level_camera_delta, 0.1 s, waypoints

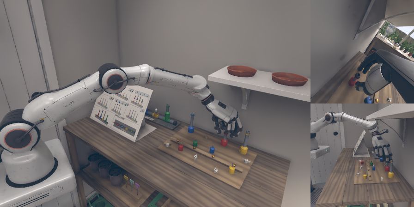R 371 541 852, 17 98 5, 86 -12 -49, 43, tips 21 34 177, 34 98 178, 9 98 178, -14 58 93, -31 55 84. Base. Camera 639, 1 41 91, 100 -2 0

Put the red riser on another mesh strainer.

R506526511500500500501t499501500i500500500r500500499l501500500 B500500500
